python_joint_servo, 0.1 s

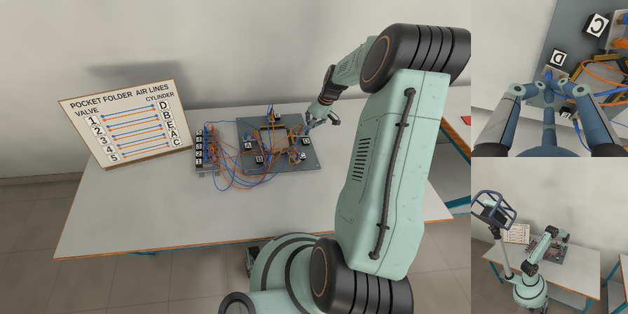R joints 19 46 85 3 45 -101, 542 -187 904, 0 1 -100, 16 99 1, 0, tips 0 -6 145, 7 6 146, -8 4 142. Torso joints 315. Base. Head -5 60. Camera 35 204 1551, 50 -4 -87, -9 -100 0
arm.servo_j([0.329, 0.802, 1.478, 0.045, 0.790, -1.770])
arm.gripper.move(0.000)
arm.move_thumb(0.000, -0.006, 0.145)
arm.move_index(0.007, 0.006, 0.146)
arm.move_middle(-0.008, 0.004, 0.142)
torso.move(0.315)
base.move(0.000, 0.000, 0.000)
head.move(-0.087, 1.046)

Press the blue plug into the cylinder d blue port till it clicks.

arm.servo_j([0.329, 0.801, 1.479, 0.044, 0.790, -1.771])
arm.gripper.move(0.023)
arm.move_thumb(0.000, -0.021, 0.147)
arm.move_index(0.019, 0.010, 0.146)
arm.move_middle(-0.017, 0.010, 0.147)
